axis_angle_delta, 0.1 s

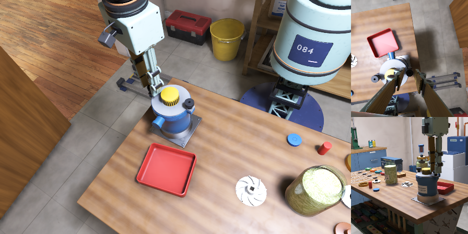R 631 -360 986, -1 0 -100, -31 -95 0, 36. Camera 955 -18 1481, -43 -36 -83, -51 85 -11

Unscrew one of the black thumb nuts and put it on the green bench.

gripper: 0.0
